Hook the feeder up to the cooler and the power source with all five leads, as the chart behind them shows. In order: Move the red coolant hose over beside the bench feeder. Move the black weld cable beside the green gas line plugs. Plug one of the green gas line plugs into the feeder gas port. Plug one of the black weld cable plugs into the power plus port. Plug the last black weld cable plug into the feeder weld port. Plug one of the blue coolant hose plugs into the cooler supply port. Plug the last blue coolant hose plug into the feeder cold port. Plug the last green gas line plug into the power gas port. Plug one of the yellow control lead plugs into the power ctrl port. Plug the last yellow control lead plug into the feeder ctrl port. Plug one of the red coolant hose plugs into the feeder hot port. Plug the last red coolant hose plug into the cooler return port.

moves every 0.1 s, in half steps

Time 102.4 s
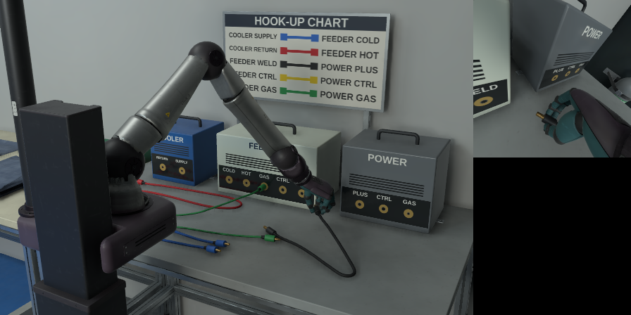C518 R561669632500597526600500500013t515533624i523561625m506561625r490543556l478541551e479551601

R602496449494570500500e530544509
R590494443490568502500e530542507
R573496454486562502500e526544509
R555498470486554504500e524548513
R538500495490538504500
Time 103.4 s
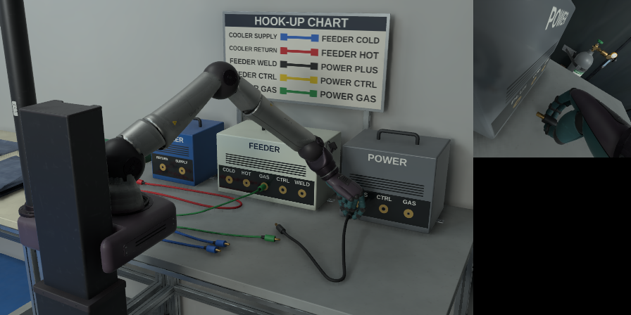C518 R582669624508599515586500449014t515532624i523561625m506561626r490543556l478541551e487563603

hold
hold
hold
R506496512500504500500
R515496524500506500500
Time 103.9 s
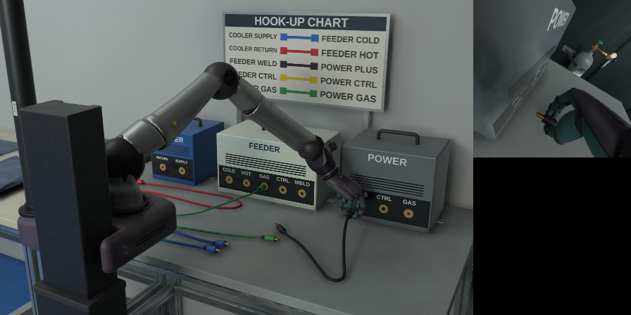C518 R582669625509599514586500449014t515532624i523561625m507561626r490543556l478541551e487564603

R523496537
R525498541500504500500
R523498539
R519498533
R515498526
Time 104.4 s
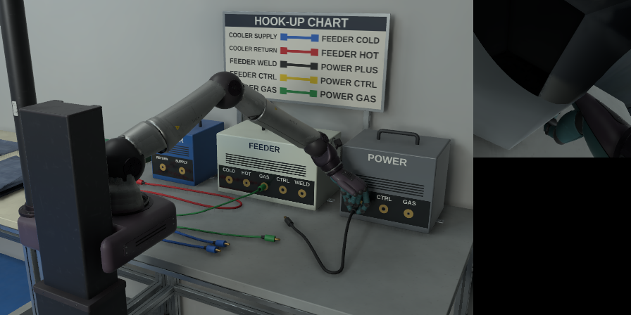C518 R587668633509599514585500447014t515532624i523561625m507561626r490543556l478541551e490570604

R511498520
R511496518496500502500t503517494
R511494518494500502500
R511496518494500502500
R509496516496500502500
